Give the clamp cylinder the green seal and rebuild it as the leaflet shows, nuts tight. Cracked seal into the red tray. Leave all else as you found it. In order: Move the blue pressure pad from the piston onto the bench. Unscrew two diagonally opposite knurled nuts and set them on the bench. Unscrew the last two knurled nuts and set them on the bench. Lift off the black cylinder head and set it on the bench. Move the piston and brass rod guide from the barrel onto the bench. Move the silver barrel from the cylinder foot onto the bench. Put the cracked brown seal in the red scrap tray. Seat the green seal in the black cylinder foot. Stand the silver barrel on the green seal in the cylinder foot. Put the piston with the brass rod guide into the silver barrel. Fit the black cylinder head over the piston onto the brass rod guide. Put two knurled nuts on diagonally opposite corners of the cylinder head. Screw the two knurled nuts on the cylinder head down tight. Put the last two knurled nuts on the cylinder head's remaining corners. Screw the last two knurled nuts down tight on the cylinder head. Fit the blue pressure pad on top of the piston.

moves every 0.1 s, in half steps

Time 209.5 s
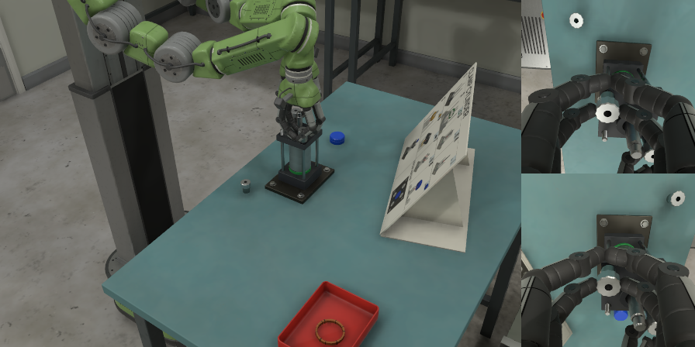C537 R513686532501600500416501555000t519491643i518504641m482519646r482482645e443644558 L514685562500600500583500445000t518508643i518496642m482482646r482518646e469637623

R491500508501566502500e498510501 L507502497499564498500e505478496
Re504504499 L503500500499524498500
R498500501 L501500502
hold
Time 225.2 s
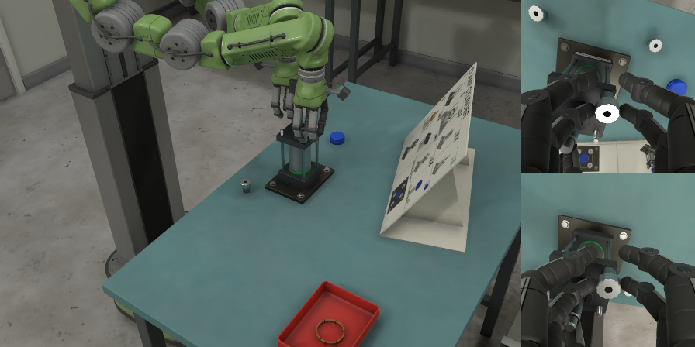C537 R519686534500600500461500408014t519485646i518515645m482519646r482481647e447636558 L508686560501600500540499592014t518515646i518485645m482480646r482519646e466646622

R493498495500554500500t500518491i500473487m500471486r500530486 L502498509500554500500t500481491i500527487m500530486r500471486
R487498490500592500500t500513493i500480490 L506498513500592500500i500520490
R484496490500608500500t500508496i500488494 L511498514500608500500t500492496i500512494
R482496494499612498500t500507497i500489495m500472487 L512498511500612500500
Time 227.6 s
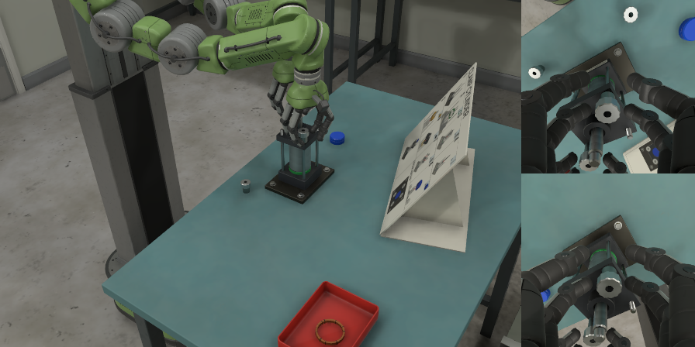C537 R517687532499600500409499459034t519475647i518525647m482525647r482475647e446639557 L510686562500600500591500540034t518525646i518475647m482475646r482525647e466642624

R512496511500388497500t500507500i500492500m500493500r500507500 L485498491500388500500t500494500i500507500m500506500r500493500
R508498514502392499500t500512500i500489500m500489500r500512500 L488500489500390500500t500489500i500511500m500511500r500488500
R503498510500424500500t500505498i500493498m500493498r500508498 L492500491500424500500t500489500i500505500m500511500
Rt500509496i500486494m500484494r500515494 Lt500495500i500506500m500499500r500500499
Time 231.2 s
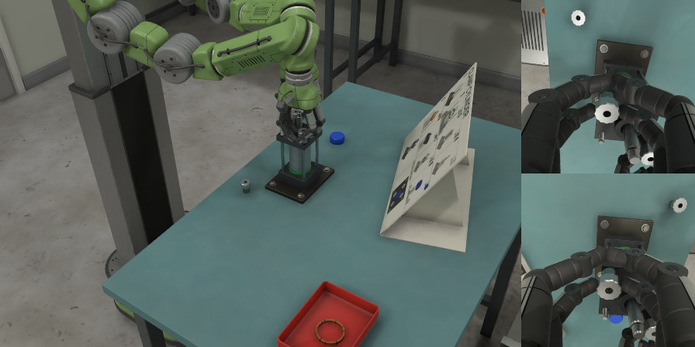C537 R512687532500600499418500558000t519492643i518504641m482519646r482482646e442645558 L514687561500600500581500442000t518508642i518497641m482481646r482518646e468637623

R495496509500546500500t500486504i500517505m500502500r500497500e501508502 L506496501499546498500t500514504i500482505m500498500r500504500e505478496
R507498499500460500500t500483504i500521506m500506501r500493501 L495498507500458500500t500516504i500479506m500494501r500508501
R515498496501404502500i500517504m500507501r500493501 L488498510500404500500i500483504m500494500r500508500
R516498497500390500500m500505500r500495500 L482500509500390500500m500495500
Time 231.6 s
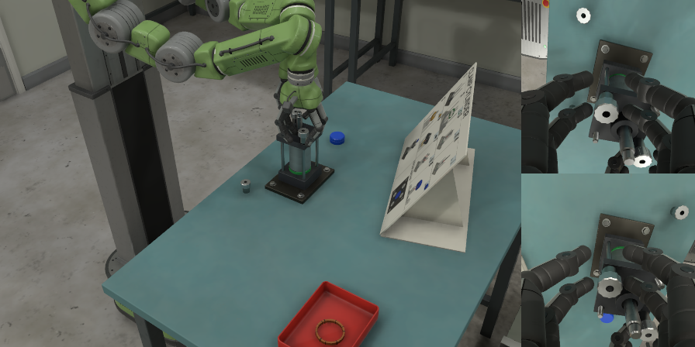C537 R514687532500600500404500530031t519476647i518523647m482525647r482476647e443644557 L513686562500600500595500470031t518524647i518477647m482475647r482525646e468636624

R514498499500388500500m500502500r500498500 L481500505499388498500m500498500r500502500
R512498503500388500500 L480500501500388500500
R512496506502388499500m500499500 L479498496500388500500m500501500r500499500
R512498508502388499500t500502500i500498500m500498500r500501500 L482498494500388500500t500498500i500501500
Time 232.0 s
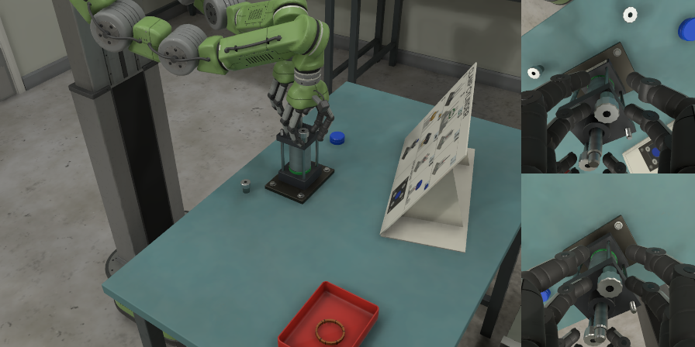C537 R517687532499600501413500450034t519475647i518525647m482525647r482475647e446639557 L509686562501600500587499550034t518525647i518475647m482474647r482526646e466642624

R512498511500388497500t500507500i500493500m500493500r500507500 L484500490500388500500t500493500i500507500m500507500r500494500
R508498514499392498500t500511500i500489500m500488500r500512500 L488500489498390501500t500489500i500511500m500512500r500489500
R503498510499424498500t500504498i500493498m500493498r500507498 L491498492498424501500t500494500i500505500r500489500
Rt500509496i500485494m500484494r500515494 L496498498t500495500i500506500m500501500r500499500
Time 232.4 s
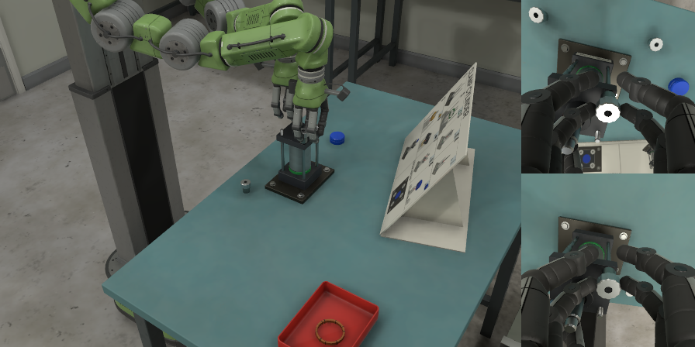C537 R519687534500600500461500408015t519484646i518515646m482519647r482481647e447636558 L508686560500600500539500592016t518515647i518483647m482481648r482520648e466646622

R494498499500528500500t500514493i500478489m500475488r500524488 L499500506500528500500t500497498i500505498m500506497r500494497
R491496492500578500500t500516493i500478489m500472486r500528487 L504500512500578500500t500491496i500514494m500516493r500484494
R487496490500604500500t500509495i500487493 L508498514500604500500t500485492i500521489m500526488r500475489
R482496491500610500500t500508496 L511498514500610500500t500485492i500522488m500530485r500471486
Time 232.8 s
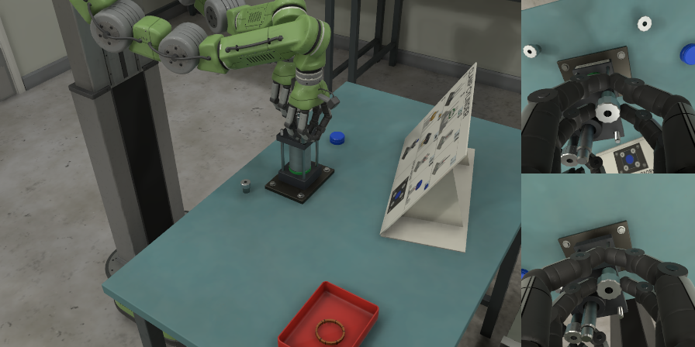C537 R518687532500600500418500443000t519492642i518503640m482518646r482482646e446638557 L509687561500600500582500557000t518507643i518495642m482482646r482518646e466644623

R481496495500610500500 L512498511500610500500t500489494i500516491
R482496499500612500500 L513496507502610499500i500515492
R481496502500610500500 L514496504500610497500
R481496505500610500500 L515496503499610498500
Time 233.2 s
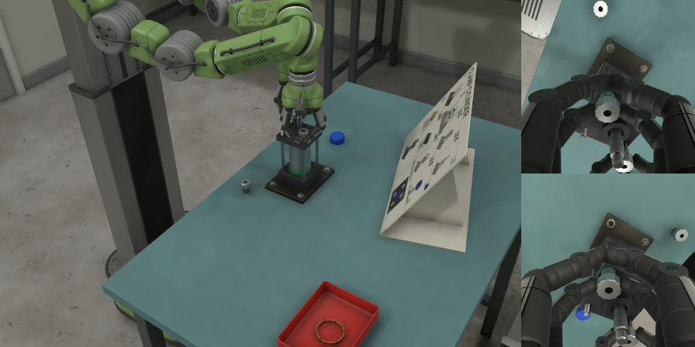C537 R514687531500600500402500521000t519492642i518503640m482518646r482482646e443643557 L512687562500600500598500479000t518506643i518496641m482482646r482518646e467640624

R485496510500610500500t500505498i500493497m500476489r500523490 L514496499500610500500t500493497i500511495m500526489r500476490
R486496511500608500500t500498501i500503502m500487495r500512496 L515496496500608500500t500501500i500500501m500515495r500486495
R493496508500546500500t500486504i500518506m500502500r500497500 L507496499499546498500t500513504i500485505m500499500r500502500
R506496501501458502500t500484504i500521506m500506501r500493501e504498499 L496498508499458498500t500518503i500480504m500493500r500507500e497494505
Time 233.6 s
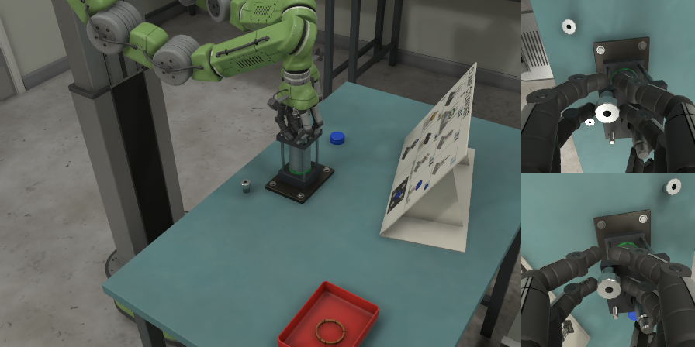C537 R512687532501600500423501564013t519484645i518513644m482520646r482480646e442646558 L514687561500600500576500436010t518514645i518489645m482480647r482519646e469636623

R513496497501404502500m500507501r500492501 L489498512499404498500m500493499r500508500
R515498496498390501500m500505500 L483498508500388500500
R514500499500388500500i500503500m500502500r500498500 L480500503500388500500m500498500r500502500
R514498502500388500500 L480498501500388500500
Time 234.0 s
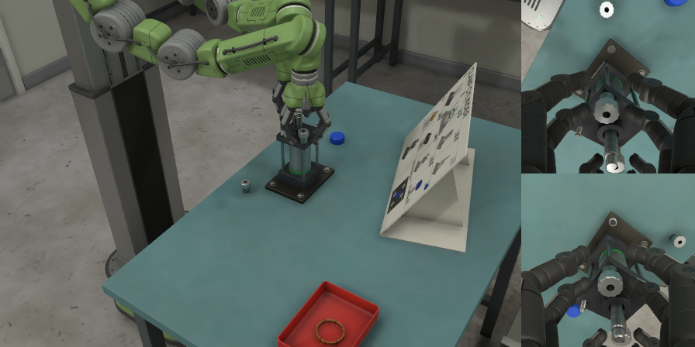C537 R516687532499600500401499489033t519475647i518524647m482526647r482474647e445642557 L511687563500600500599500511034t518525646i518476646m482474646r482526646e467639624

R512498503499388498500m500499500 L482498497500388500500
R512498508500388497500t500501500i500498500m500498500r500501500 L482500494500388500500
R510498512502388499500t500507500i500493500m500493500r500507500 L484500490500388500500t500494500i500506500m500506500r500494500
R508498514500390500500t500511500i500489500m500488500r500512500 L487498487498390501500t500489500i500511500m500511500r500489500
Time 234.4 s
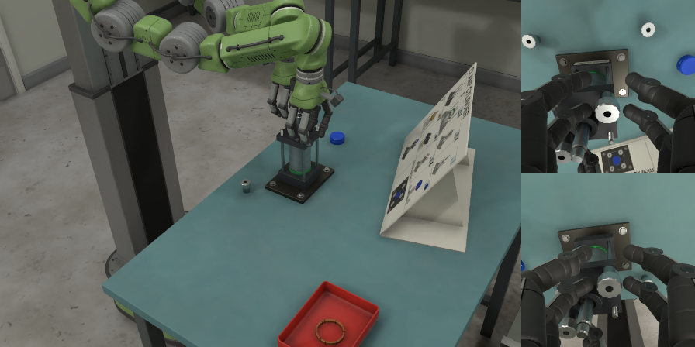C537 R519687533500600501440500420025t519480647i518521647m482522647r482478647e447638557 L508687561500600500560499580028t518522646i518478646m482477646r482523646e466644623

R503498510499424498500t500505499i500493498m500493498r500507498 L491498492498424501500t500490500m500511500r500489500
R499498506t500509496i500485494m500484494r500515494 Lt500497499i500506498m500506498r500494498
Rt500514493i500478489m500474488r500525488 Lt500494497i500512495m500514494r500486494
R498498501500500500500t500515493i500478489m500471486r500528487 Lt500488494i500520490m500524489r500476489
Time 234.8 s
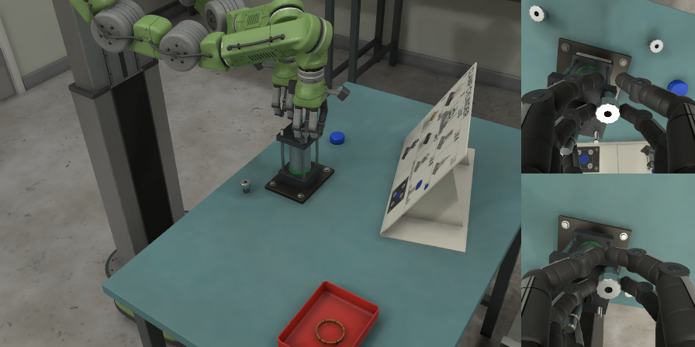C537 R519687534500600500461500408000t519492642i518503640m482519646r482482646e447637558 L508687560500600500539500592005t518512644i518491643m482481646r482519646e466646622

Ri500487493 Lt500486493i500520490m500528487r500472487
Rt500508496 Lt500491495i500512493m500527487r500473487
Ri500490495r500527487
R496496501500508500500 L500498503500508500500
R492496496500546500500e499494496 L501498507500544500500i500510495e503500497
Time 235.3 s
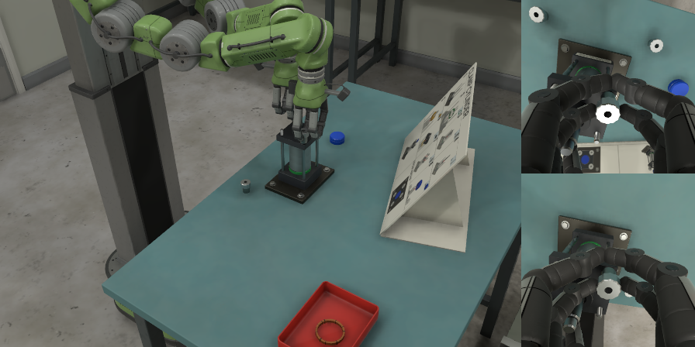C537 R519687534500600500459500409000t519492642i518503640m482518646r482482646e447637558 L508687560500600500541500591000t518508642i518497640m482482646r482518646e466645622

R490496490500586500500 L506498513500586500500
R487496490500606500500 L508498514500606500500
R484496493500610500500 L512498511499610498500
R482496497500612500500 L515496509499610498500
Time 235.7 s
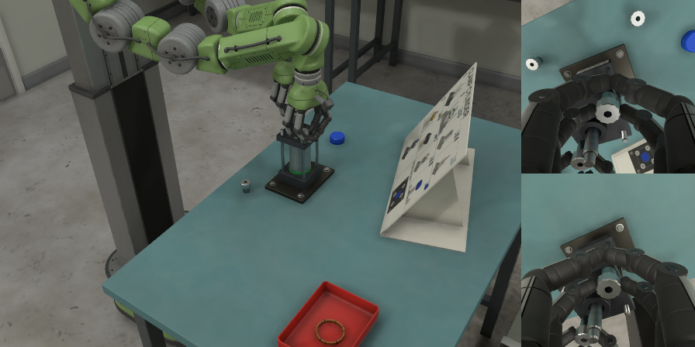C537 R517687532500600500410500457000t519492642i518503640m482518646r482482646e445639557 L510687562500600500590500543000t518508642i518497640m482482646r482518646e467643624

R482496499500612500500 L515496506502610499500
R481496502500610500500 L515498503502610499500
R482496507500610500500 L516498500499612498500t500493497
R485496510500612500500t500504499i500495498m500478491r500521492 L515498496499612498500t500497499i500504499m500521492r500480492
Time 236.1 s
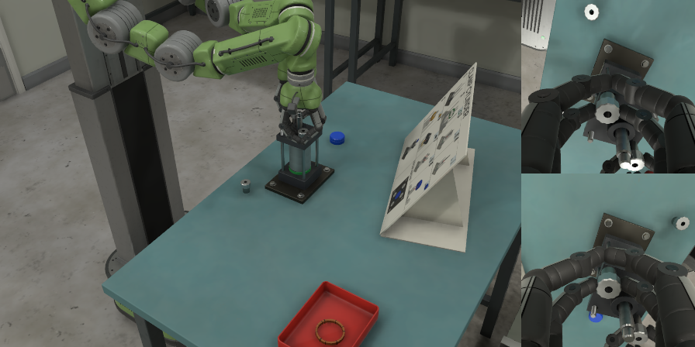C537 R513687531500600500407501537000t519492642i518503640m482518646r482482646e442644558 L513687562500600500593500463000t518508642i518497640m482482646r482518646e468639624

R488496510500596500500t500495502i500507503m500491497r500508497 L513498494500596500500t500506503i500492504m500508498r500492498
R498496504500520500500t500484504i500521506m500505500r500494501 L503496500500518500500t500516504i500479506m500494501r500506501
R509498498501438502500t500484503i500521505m500507500r500493500 L491498508499436498500t500515503i500479505m500493500r500507501
R513498494501396502500m500507500r500493501 L485500510499396498500m500494500r500508501
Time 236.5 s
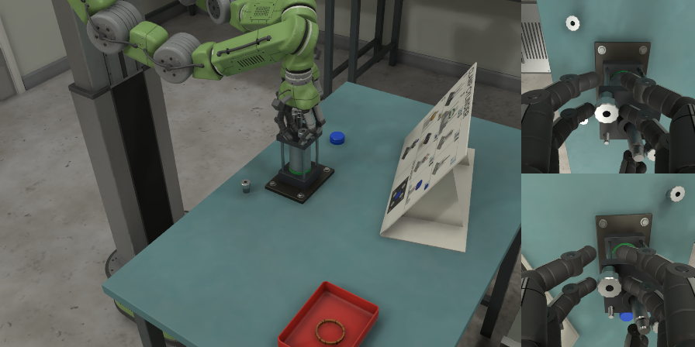C537 R513687532500600500415500552024t519479646i518519646m482523646r482478646e443644558 L514686562500600500585500448025t518522646i518481646m482477647r482522647e468638623

R513498497500388500500i500506501m500504500r500496500 L481500508500388500500r500504500
R513496500499388498500m500501500r500499500 L480498503500388500500i500498500m500499500
R512498503499388498500m500499500 L480500501500390500500
R512498506500388500500 L482500497500390500500m500501500
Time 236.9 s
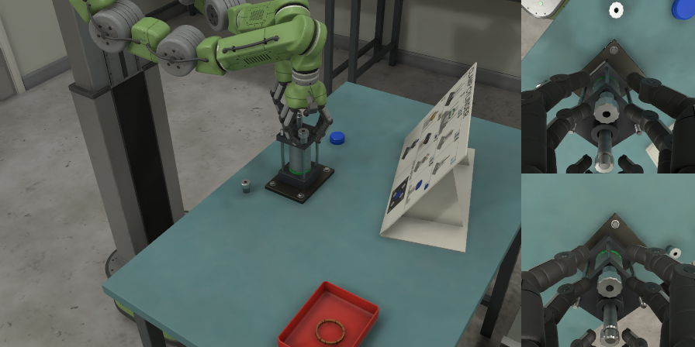C537 R516687531500600500404500473034t519475646i518525647m482526647r482475646e445639557 L511687563501600500596500527034t518525646i518475647m482474647r482526647e467644624

R513500510500388500500t500502500i500497500m500498500r500503500 L484498493500388500500t500498500i500503500m500503500r500497500
R510498512500390497500t500508500i500491500m500492500r500508500 L486498488500388500500t500492500i500508500m500508500r500491500
R507498515502398499500t500511500i500489500m500488500r500512500 L488498489498396501500t500494500i500506500m500506500r500494500
R503498510500436500500t500504499i500493498m500492498r500507498 L492498493498436501500t500495498i500509497m500509497r500491497
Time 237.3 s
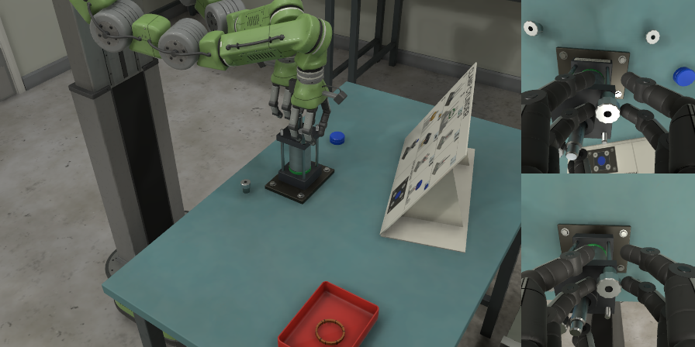C537 R519687534500600501453500412019t519482646i518518647m482520647r482481647e446635558 L508687560501600500547500588022t518519646i518481647m482479647r482520647e467648622

R500498503499486498500t500509496i500485493m500484493r500516493 L497498500500486500500t500489496i500518493m500519493r500482493
R493498495499544498500t500514493i500478488m500474487r500526487 L501498507500544500500t500483492i500525488m500528487r500472487
R490496490500588500500t500515493i500479489m500472487r500528487 L506498513500588500500t500485494i500521490m500528487r500472487
R484496490500608500500t500508496i500488494r500527487 L508498514500608500500t500492496i500511494
